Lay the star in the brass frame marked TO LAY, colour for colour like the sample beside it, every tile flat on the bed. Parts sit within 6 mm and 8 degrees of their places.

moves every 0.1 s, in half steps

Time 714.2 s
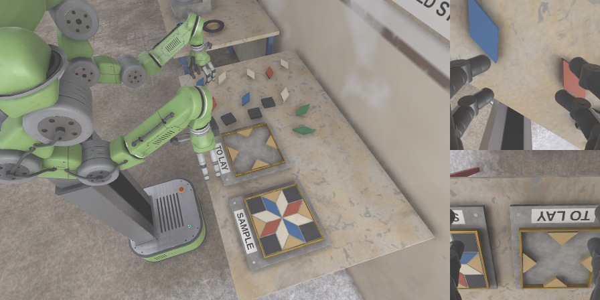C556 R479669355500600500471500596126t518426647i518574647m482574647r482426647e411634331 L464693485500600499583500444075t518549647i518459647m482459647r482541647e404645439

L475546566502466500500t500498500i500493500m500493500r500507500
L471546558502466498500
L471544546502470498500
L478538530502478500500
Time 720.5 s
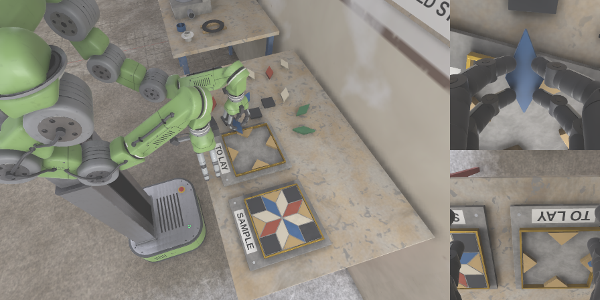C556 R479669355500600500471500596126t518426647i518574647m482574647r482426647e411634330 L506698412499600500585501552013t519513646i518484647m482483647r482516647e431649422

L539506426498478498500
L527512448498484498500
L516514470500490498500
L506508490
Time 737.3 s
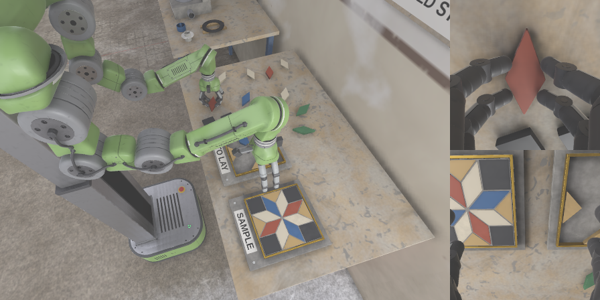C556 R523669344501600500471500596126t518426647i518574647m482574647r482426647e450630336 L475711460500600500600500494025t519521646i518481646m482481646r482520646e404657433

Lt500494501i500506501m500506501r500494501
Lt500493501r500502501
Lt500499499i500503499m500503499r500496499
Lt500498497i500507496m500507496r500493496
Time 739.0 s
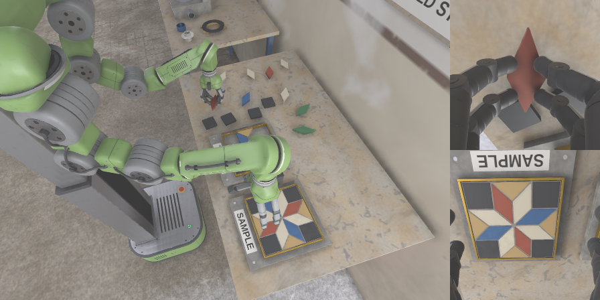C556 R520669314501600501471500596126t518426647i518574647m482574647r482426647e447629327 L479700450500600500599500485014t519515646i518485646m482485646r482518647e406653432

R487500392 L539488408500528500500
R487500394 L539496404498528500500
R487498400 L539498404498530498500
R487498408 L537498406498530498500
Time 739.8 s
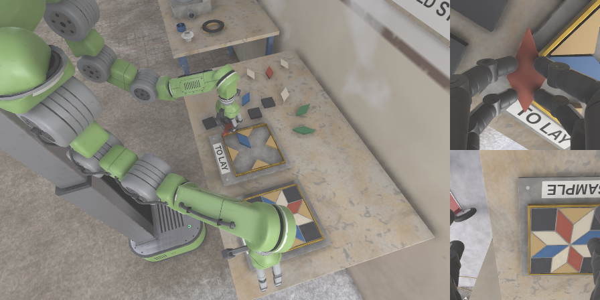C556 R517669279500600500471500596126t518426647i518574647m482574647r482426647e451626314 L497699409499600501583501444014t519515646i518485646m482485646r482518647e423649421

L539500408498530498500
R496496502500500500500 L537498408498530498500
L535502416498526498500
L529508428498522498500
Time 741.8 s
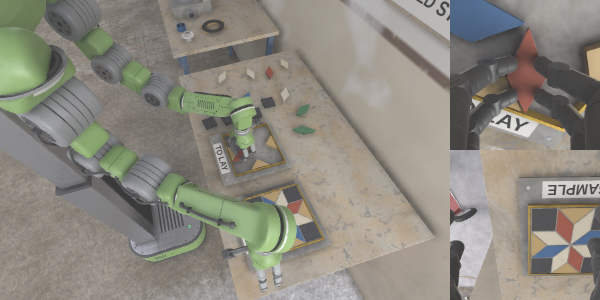C556 R517669279499600500471500596126t518426647i518574647m482574647r482426647e451626314 L509706382500600500566500425014t519515646i518485646m482485646r482518647e436644409

Lt500504501i500497500m500496500r500501500
L496498502t499505501i500494500m500494500r500503500
Lt499506501i500494501m500493501r500504500
Lt500503500m500496500r500503500
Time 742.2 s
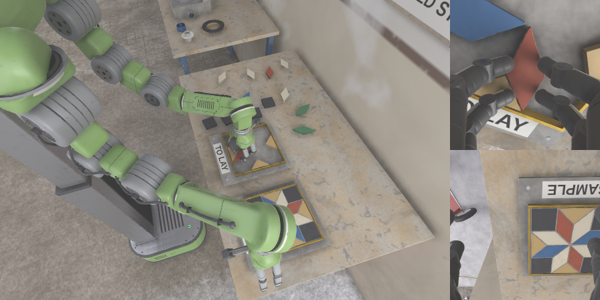C556 R517669279499600500471500596126t518426647i518574647m482574647r482426647e451626314 L509706382500600500567500425023t518520647i518481646m482481646r482519647e436644409

Lt500501500i500499500m500499500
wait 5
L496498502
hold
hold
L498496504t500501500i500499500m500499500r500501500
L496486510500498500500t500506500i500493500m500494500r500506500
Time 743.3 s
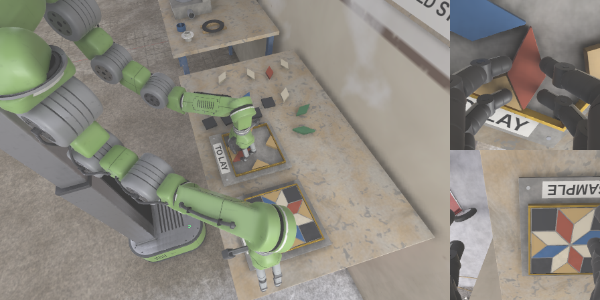C556 R517669279499600500471500596126t518426647i518574647m482574647r482426647e451626314 L509706382500600500567500425025t518521647i518480646m482479646r482521647e436644409

L492476522500494500500t500512500i500488500m500488500r500512500
L485472548500486500500t500515500i500484500m500484500r500515500
L479474574498478500500m500488500r500512500
L475484590500474500500
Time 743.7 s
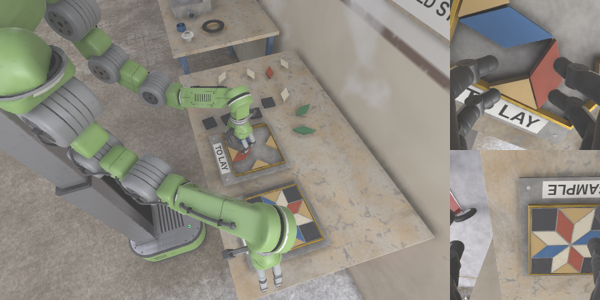C556 R517669279499600500471500596126t518426647i518574647m482574647r482426647e451626314 L506701392500600499574500432054t518535647i518465647m482465646r482534647e432646414

L473494598500474500500
L473498600500472500500
L473500600500472502500
L473502598502472502500
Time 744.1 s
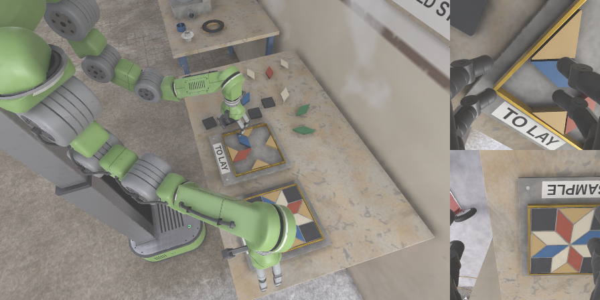C556 R517669280499600500471500596126t518426647i518574647m482574647r482426647e451626314 L501700413500600499586499449058t518537647i518463646m482463646r482537647e424649423

L473506596502472500500
L477518590502474500500
L479530578500478502500
L485534552500486500500
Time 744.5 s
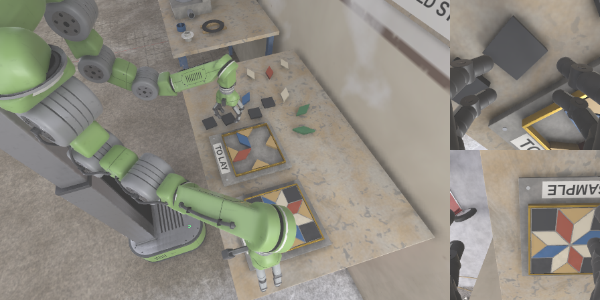C556 R517669279500600500471500596126t518426647i518574647m482574647r482426647e451626314 L496704431500600499594500466059t518537647i518463646m482463646r482537647e419652429

L492530526502494500500
L496518508502498500500
L498504502
hold
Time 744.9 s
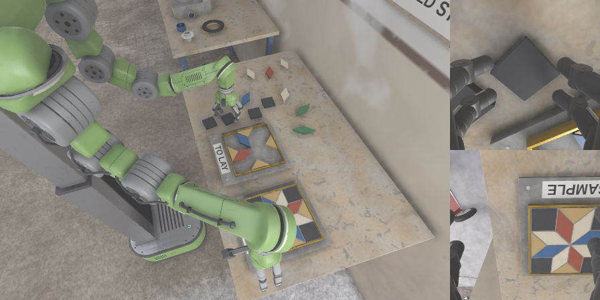C556 R517669279499600500471500596126t518426647i518574647m482574647r482426647e451626314 L495708435500600499595500469059t518537647i518463646m482463646r482537647e418654429

hold
L498506500500498500500t500498500i500503500m500503500r500497500
L498512500t500497500i500505500m500505500r500495500
L498514500t500498500i500502500m500502500r500498500
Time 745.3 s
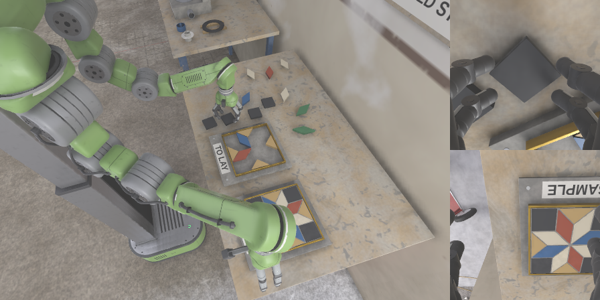C556 R517669279499600500471500596126t518426647i518574647m482574647r482426647e451626314 L495709435500600500595500469055t518536647i518465646m482465646r482535647e418654429

L498510502t500499500i500501500m500501500r500498500
L496506500t500495499i500507499m500507499r500493499
Lt500498500i500502500m500502500r500498500
Lt500497500i500504500m500504500r500496500
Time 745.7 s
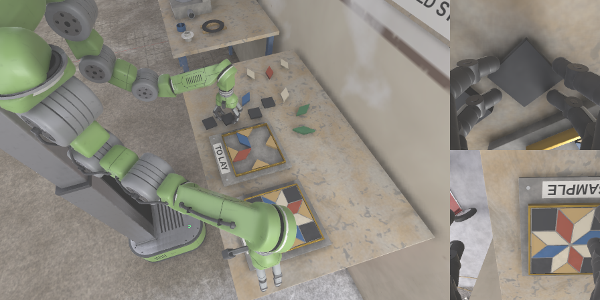C556 R517669279499600500471500596126t518426647i518574647m482574647r482426647e451626314 L495711434500600500595500469047t518532646i518469646m482469646r482530646e418654429

L498498502t500494499i500508499m500508499r500492499
Lt500496500i500504500m500504500r500495500
Lt500495500i500504500m500508500r500492500
Lt500500501i500501500m500500501r500499500
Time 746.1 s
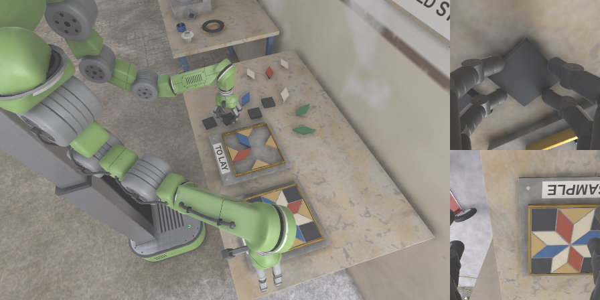C556 R517669279499600500471500596126t518426647i518574647m482574647r482426647e451626314 L495711435500600500595500469040t518528646i518472646m482475646r482526647e418654429

Lt500496499i500507499m500506499r500493498
Lt500492498i500513497m500511497r500488497
hold
hold
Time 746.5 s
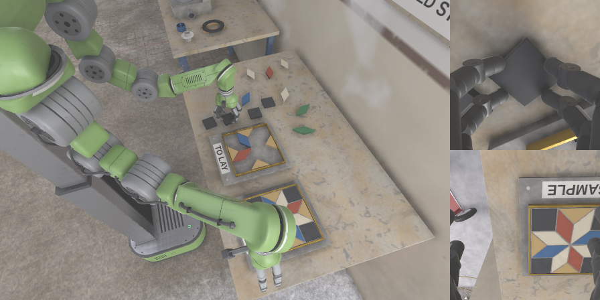C556 R517669279500600500471500596126t518426647i518574647m482574647r482426647e451626314 L495711435500600500595500469036t518525646i518473646m482475646r482526646e418654429

L498486498
L500468490500502500500
L502450468502506500500t500496499i500510498m500508498r500490497
L503442444502510500500t500497499i500508498m500506498r500491497
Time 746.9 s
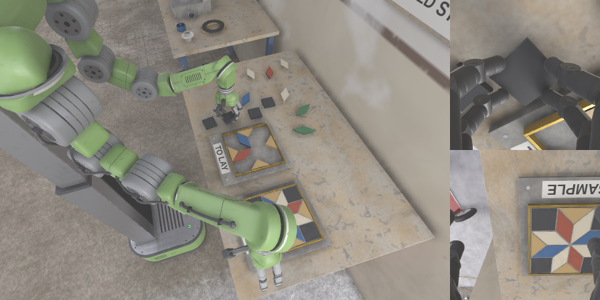C556 R517669280499600500471500596126t518426647i518574647m482574647r482426647e451626314 L495703430500600501594500467035t519525646i518474646m482476646r482526647e418653428

L505456418500514500500t500496499i500509498m500507498r500490497
L507476400500516500500i500510498m500509498r500489497
L507496400500516500500t500495499i500511497m500510497r500488497
L505506412498516500500
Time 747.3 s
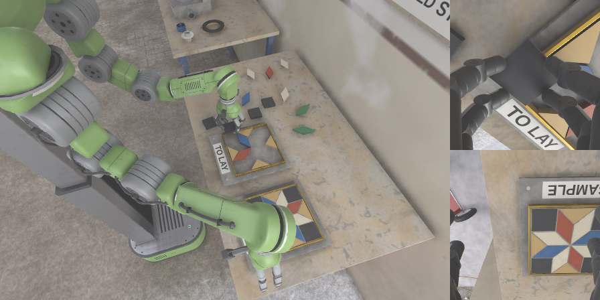C556 R517669279499600500471500596126t518426647i518574647m482574647r482426647e451626314 L497700409500600501590501456035t519525646i518474647m482476646r482526647e422650422

L503514438498512500500
L502514464498506500500
L498508486
L496502498
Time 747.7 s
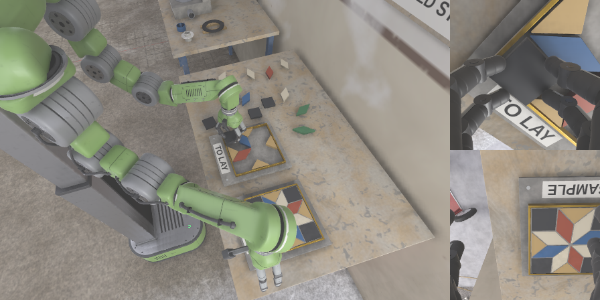C556 R517669279499600500471500596126t518426647i518574647m482574647r482426647e451626314 L498702402500600501588501452035t519525646i518474646m482477646r482526647e424650419

hold
hold
hold
L498500500500502500500
L496502500
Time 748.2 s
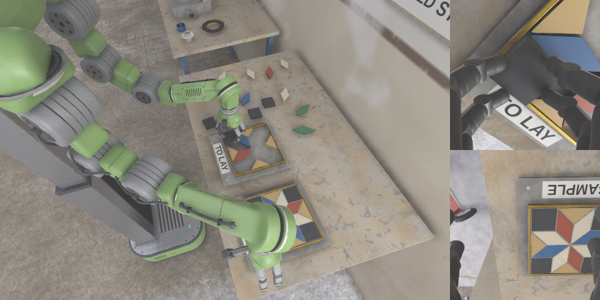C556 R517669279499600500471500596126t518426647i518574647m482574647r482426647e451626314 L498702402500600500588500452035t519525646i518474646m482477646r482526647e423651419

L494504502
L496506502
L498510502
L498510500500502500500
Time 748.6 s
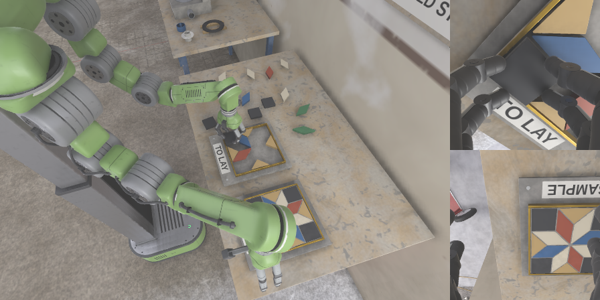C556 R517669279499600500471500596126t518426647i518574647m482574647r482426647e451626314 L498704402500600500587500451035t519525646i518474646m482477646r482526647e423651419

L498510500500506500500
L498506500t499496499i500509498m500507498r500490497
L498502502t499500500i500504499m500501499r500496499
Lt499503500i500498500m500495500r500502500
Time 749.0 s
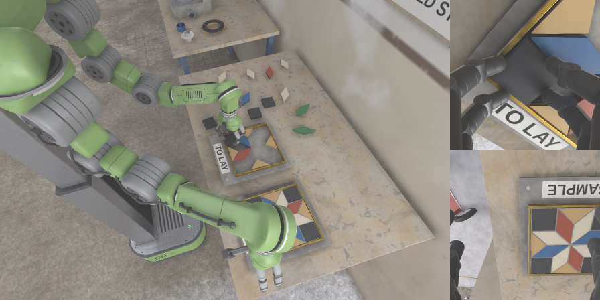C556 R517669279499600500471500596126t518426647i518574647m482574647r482426647e451626314 L498706402499600501586501449035t519525646i518474646m482476646r482526647e423652419

Lt499505500i500496500m500494500r500504500
Li500495500m500493501r500505500
Li500497500m500496501r500503500
hold
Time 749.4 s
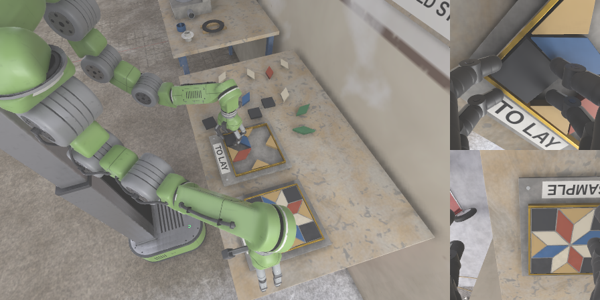C556 R517669279499600500471500596126t518426647i518574647m482574647r482426647e451626314 L498706402500600500586501449044t518530646i518470646m482470647r482530647e423652419

hold
L490486510t500504500i500496500m500496500r500504500
L478472522498498498500t500507500i500492500m500493500r500507500
L459470544498492498500i500493500r500507500
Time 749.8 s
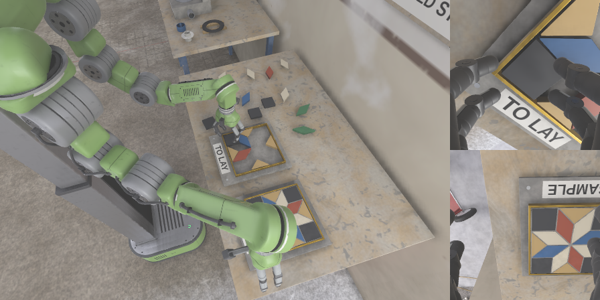C556 R517669279499600500471500596126t518426647i518574647m482574647r482426647e451626314 L495702405501600500587499450054t518535646i518466646m482466647r482534647e421652420

L441476567500488500500
L431488579500486502500
L427500583500486502500
L431518579500486502500
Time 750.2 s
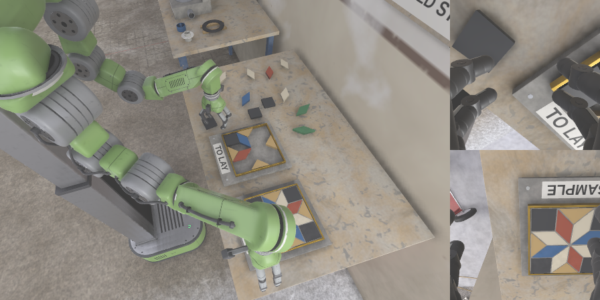C556 R517669280499600500471500596126t518426647i518574647m482574647r482426647e451626314 L480700421501600499591499459058t518537646i518463646m482463647r482537647e407654426

L439530569502488502500
L459536546502492502500
L476534524
L490520510
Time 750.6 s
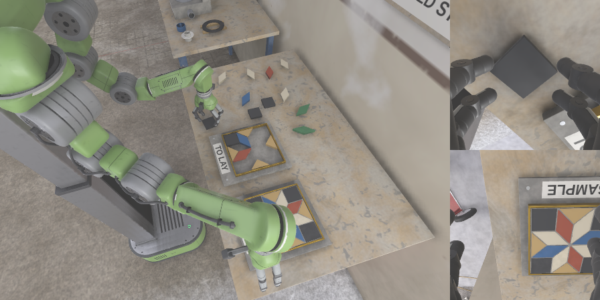C556 R517669279499600500471500596126t518426647i518574647m482574647r482426647e451626314 L473707430500600499593500464058t518537646i518463646m482463647r482537647e397656427

L496508504500500500500
hold
hold
L496504500500498500500t500498500i500503500m500502500r500497500
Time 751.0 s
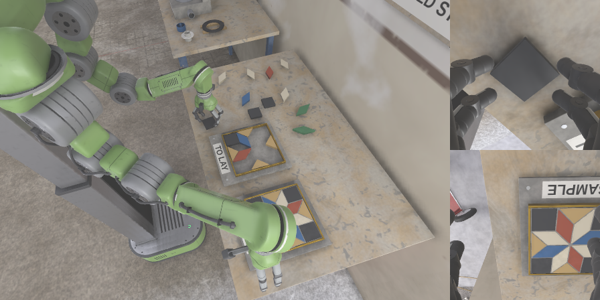C556 R517669279499600500471500596126t518426647i518574647m482574647r482426647e451626314 L473708430500600500593500464058t518537646i518463646m482463647r482537647e397657427

L496512500t500497500i500505499m500505499r500495499
L498514500502498500500t500498500i500502500m500502500r500498500
L498512500i500501500m500502500r500498500
Lt500495499i500506499m500506499r500494499
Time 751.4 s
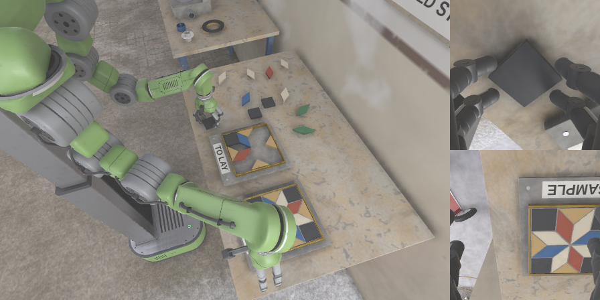C556 R517669279499600500471500596126t518426647i518574647m482574647r482426647e451626314 L473711430500600501594500465053t518535646i518466646m482466647r482534646e396658427

Lt500498500i500502500m500502500r500498500
Lt500498500i500503500m500503500r500497500
Lt500495500i500507499m500508499r500492499
Lt500496501i500504501m500504501r500496501
Lt500492501i500508501m500508501r500492501
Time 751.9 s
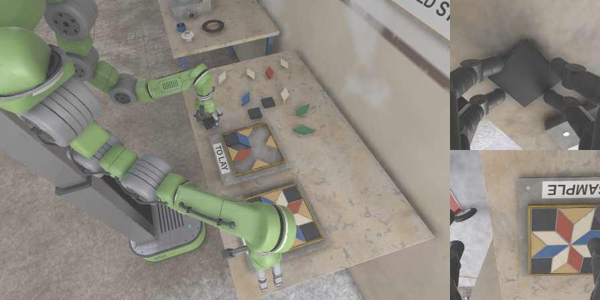C556 R517669279499600500471500596126t518426647i518574647m482574647r482426647e451626314 L473711430500600500594500465040t518529646i518473646m482473646r482527646e396658427

Lt500489501i500509501m500504501r500491501
Lt500495500i500505500m500506500r500495500
Lt500493499i500500499m500504499r500499499
Lt500496498i500507498m500507498r500493498
Lt500492497i500512496m500512496r500487496
Lt500491497i500514496m500515496r500485496
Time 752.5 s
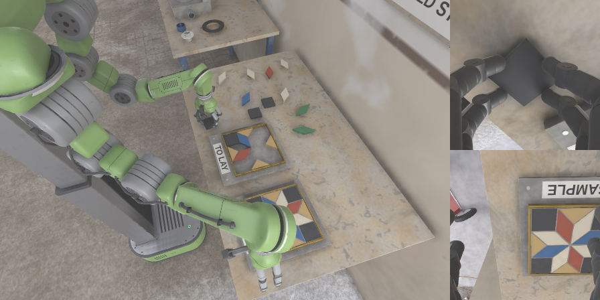C556 R517669279499600500471500596126t518426647i518574647m482574647r482426647e451626314 L473710430500600500594500465033t519523647i518474647m482474647r482526647e396658427

hold
hold
Lm500514496
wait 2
L498486498
L502468492
L516450472500502498500
L527446448500504500500
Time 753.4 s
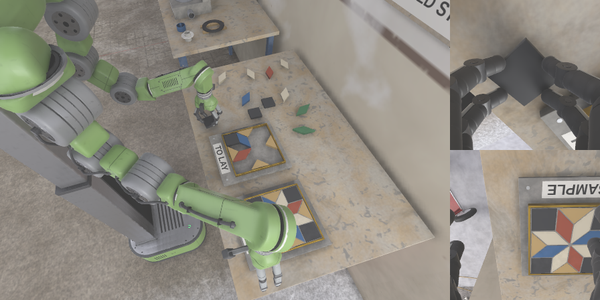C556 R517669280499600500471500596126t518426647i518574647m482574647r482426647e451626314 L474705427500600500594500465033t519523647i518474647m482474647r482525647e398656427

L541458426500506500500
L549476409498506500500
L553490403498506500500
L553496401498506500500
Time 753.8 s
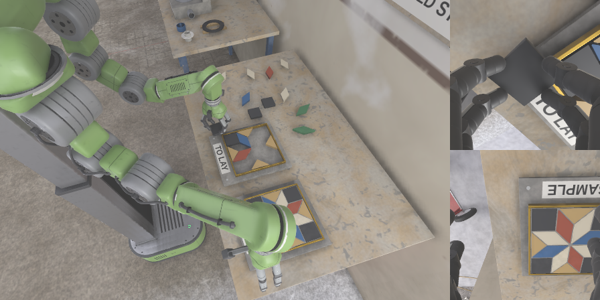C556 R517669279499600500471500596126t518426647i518574647m482574647r482426647e451626314 L485699409500600501592500461033t519523647i518474647m482474647r482525647e411653423

L553498401498506500500
L553498403498506498500
L553496403498508498500
L551498403498508498500
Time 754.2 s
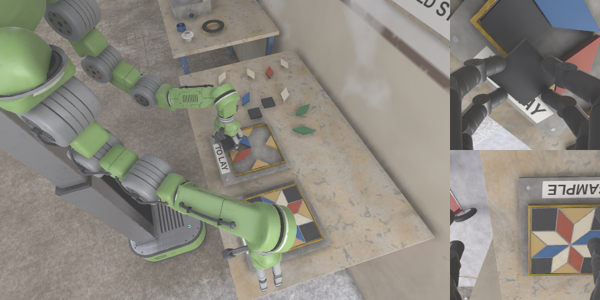C556 R517669279499600500471500596126t518426647i518574647m482574647r482426647e451626314 L497699388499600501590501456033t519523647i518474647m482474647r482525647e426649413

L549502409498506498500
L543508421498504498500
L531512444498504498500
L518514466
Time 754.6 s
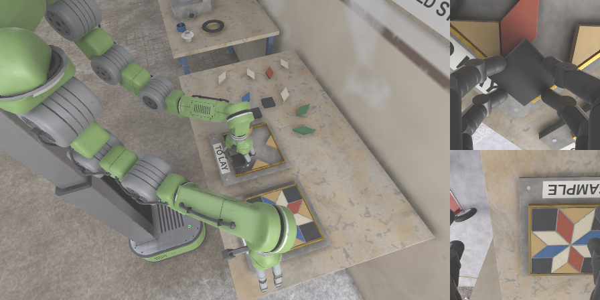C556 R517669279499600500471500596126t518426647i518574647m482574647r482426647e451626315 L507701371499600501588501452033t519523647i518474647m482474647r482525647e437642404

L506508486
hold
hold
hold
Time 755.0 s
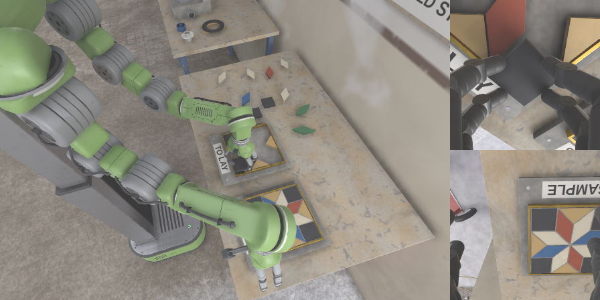C556 R517669279500600500471500596126t518426647i518574647m482574647r482426647e451626315 L508702369500600500588500452033t519523647i518474647m482474647r482525647e438642403

hold
hold
L498500502
L500504502
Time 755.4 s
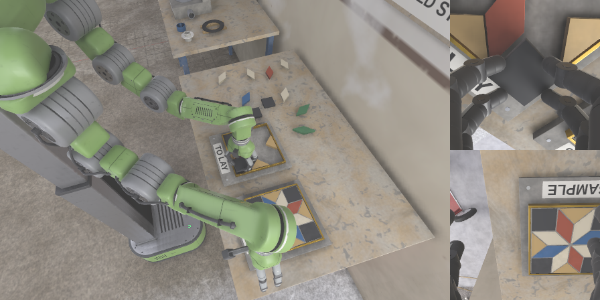C556 R517669279499600500471500596126t518426647i518574647m482574647r482426647e451626314 L508702369500600500588500452033t519523647i518474647m482474647r482525647e438642403

L498506500
L498508500
L498508502
L498510502
